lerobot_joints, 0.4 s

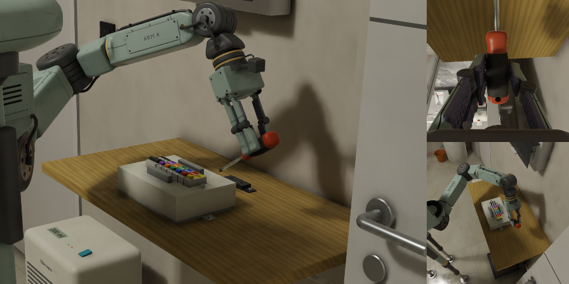R joints -28 101 65 108 -120 -79 -154, 572 -320 163, -15 -51 -85, 93 -37 6, 30. Torso joints 618. Base. Camera -564 -897 543, 82 49 -29, 52 -85 3
{"j1.pos": -28.1, "j2.pos": 101.1, "j3.pos": 65.1, "j4.pos": 107.9, "j5.pos": -120.3, "j6.pos": -79.4, "j7.pos": -153.6, "grip.pos": 25, "t1.pos": 617.6, "forward.pos": 0.0, "left.pos": 0.0, "turn_left.pos": 0.0}

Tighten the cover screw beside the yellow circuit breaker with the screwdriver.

{"j1.pos": -28.9, "j2.pos": 97.6, "j3.pos": 62.7, "j4.pos": 117.6, "j5.pos": -121.7, "j6.pos": -70.0, "j7.pos": -163.5, "grip.pos": 19, "t1.pos": 618.7, "forward.pos": -0.1, "left.pos": 0.1, "turn_left.pos": 0.0}
